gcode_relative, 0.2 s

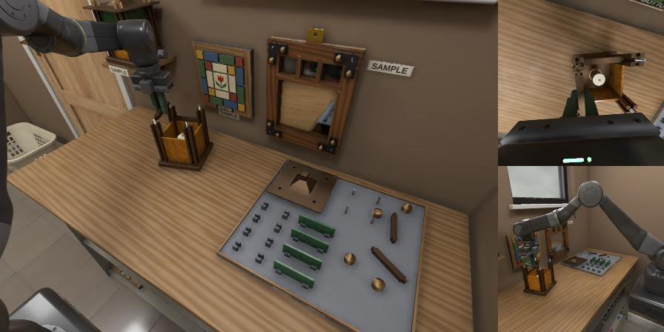R 686 290 192, 5 1 -100, 32 -95 1, 12. Base. Camera 186 -351 596, 64 40 -66, 51 -86 -3

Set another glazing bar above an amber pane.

G91 G1 X-0.1 Y-0.1 Z-5.9 A0.0 B-0.1 C-0.2 S0.0
